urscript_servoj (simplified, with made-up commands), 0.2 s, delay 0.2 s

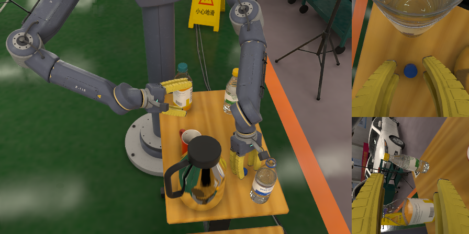R joints 63 49 -92 99 -38 40 -32, 532 -84 934, -1 95 -32, 27 -31 -91, 90. L joints 76 -5 -119 27 -100 62 -149, 808 27 790, 27 1 -96, 16 -99 3, 47. Camera 1293 -417 1731, -63 24 -74, 37 93 -1
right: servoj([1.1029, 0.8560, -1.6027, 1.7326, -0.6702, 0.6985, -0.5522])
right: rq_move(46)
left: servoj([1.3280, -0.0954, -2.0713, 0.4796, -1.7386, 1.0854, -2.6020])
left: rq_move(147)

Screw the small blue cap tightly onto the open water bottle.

right: rq_move(47)
left: servoj([1.2835, -0.1325, -2.0639, 0.3791, -1.7260, 1.0664, -2.7622])
left: rq_move(207)
